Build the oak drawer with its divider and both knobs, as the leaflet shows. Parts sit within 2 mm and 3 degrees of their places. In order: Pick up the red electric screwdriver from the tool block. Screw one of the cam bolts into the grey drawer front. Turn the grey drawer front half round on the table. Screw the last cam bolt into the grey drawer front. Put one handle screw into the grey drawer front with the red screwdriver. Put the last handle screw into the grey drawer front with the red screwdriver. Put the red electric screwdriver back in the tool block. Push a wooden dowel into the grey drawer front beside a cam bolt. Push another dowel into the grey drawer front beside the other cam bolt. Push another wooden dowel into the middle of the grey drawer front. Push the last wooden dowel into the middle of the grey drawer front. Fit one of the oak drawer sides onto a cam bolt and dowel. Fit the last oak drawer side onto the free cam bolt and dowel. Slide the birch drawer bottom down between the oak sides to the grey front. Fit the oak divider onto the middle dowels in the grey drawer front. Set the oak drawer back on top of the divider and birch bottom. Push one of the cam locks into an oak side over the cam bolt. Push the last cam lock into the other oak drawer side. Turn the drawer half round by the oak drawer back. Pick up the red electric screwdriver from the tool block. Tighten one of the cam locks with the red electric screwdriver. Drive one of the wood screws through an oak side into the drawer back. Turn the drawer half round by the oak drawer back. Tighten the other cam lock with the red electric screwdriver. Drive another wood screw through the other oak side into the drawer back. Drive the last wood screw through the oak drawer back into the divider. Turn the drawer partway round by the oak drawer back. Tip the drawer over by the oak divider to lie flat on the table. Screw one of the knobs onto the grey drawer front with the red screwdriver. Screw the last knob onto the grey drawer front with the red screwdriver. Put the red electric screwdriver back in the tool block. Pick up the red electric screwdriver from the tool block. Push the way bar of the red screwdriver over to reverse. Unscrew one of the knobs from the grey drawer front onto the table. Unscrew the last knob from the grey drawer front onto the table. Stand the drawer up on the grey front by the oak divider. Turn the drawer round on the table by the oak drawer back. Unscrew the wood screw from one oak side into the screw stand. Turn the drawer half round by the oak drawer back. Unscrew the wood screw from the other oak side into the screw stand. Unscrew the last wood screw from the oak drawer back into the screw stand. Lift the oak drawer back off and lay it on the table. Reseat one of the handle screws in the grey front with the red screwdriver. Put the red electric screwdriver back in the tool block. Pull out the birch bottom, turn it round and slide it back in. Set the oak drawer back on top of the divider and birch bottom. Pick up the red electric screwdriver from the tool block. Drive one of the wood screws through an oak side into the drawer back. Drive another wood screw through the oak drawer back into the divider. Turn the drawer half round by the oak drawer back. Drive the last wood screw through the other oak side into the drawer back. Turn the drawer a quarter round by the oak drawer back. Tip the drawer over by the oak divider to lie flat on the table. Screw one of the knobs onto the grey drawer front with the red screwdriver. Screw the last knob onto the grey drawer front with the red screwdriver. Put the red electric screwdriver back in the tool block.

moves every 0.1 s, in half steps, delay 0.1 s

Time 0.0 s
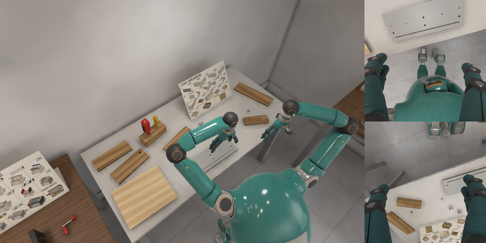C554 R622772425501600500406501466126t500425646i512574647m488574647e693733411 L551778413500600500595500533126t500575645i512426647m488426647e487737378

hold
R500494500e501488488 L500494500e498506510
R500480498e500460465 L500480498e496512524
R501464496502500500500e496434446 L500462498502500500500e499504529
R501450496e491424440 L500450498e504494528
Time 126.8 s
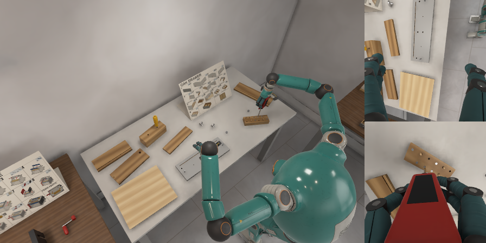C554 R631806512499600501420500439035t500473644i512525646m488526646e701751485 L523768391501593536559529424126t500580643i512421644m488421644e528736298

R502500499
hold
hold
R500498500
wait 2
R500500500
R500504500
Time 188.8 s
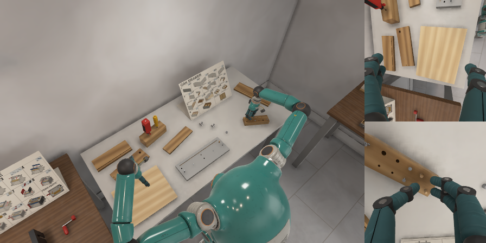C554 R615830504499600494423495437018t500482645i512516647m488517647e656750449 L439768371501593536559529425126t500580643i512421644m488421644e445736279

hold
hold
hold
R500508500
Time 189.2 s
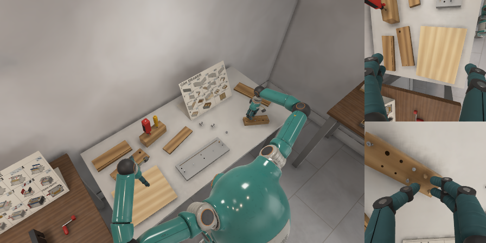C554 R617831505499600494423495437018t500482645i512517647m488517647e656751449 L439768371501593536559529425126t500580643i512421644m488421644e445736279

R500518500e495502505
R499528498e492504508
R498532500
R500532498
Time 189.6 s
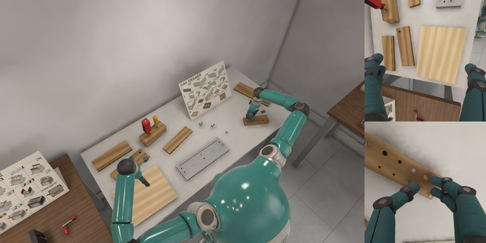C554 R617834505499600494423495437018t500482645i512517647m488517647e655751450 L439768371501593536559529425126t500580643i512421644m488421644e445736279

R500526500500498500500
R500516500
R500510500
hold
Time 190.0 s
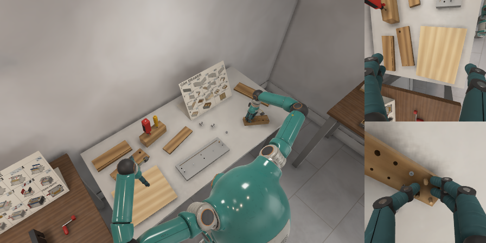C554 R617839505499600494423495436017t500482645i512517647m488517647e654753451 L439768371501593536559529425126t500580643i512421644m488421644e445736279

hold
Rt500499501m500501500
R500504498
R500502498
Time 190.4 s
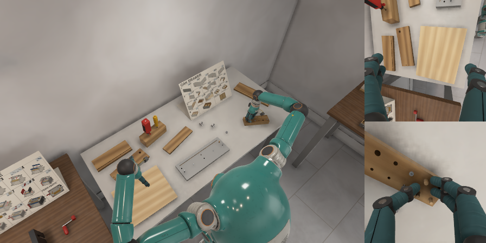C554 R617840505499600495423496436017t500482645i512517647m488517647e654753451 L439768371501593536559529425126t500580643i512421644m488421644e445736279

R500500498
Rt500499501
Rt500499501
hold
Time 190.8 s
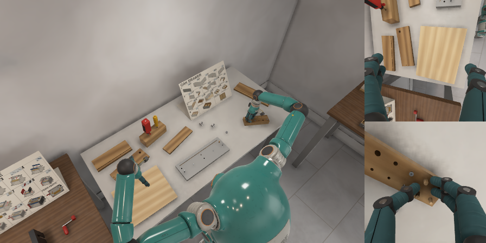C554 R617839505499600494423495436018t500482645i512517647m488517647e655753451 L439768371501593536559529425126t500580643i512421644m488421644e445736279

hold
Rt500505500i500495500m500494500
Rt500506500
Ri500495500m500494500
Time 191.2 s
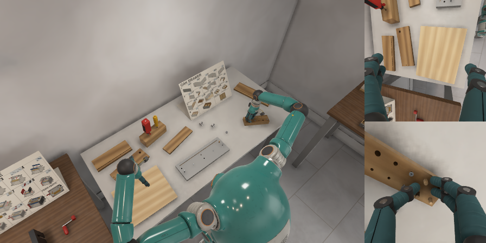C554 R617839505499600494423495436016t500483646i512516647m488517647e655753451 L439768371501593536559529425126t500580643i512421644m488421644e445736279

Rt500506500i500494500m500494500
Rt500506500i500495500m500494500
Rt500506500i500494500m500494500
Rt500502499i500498499m500499499
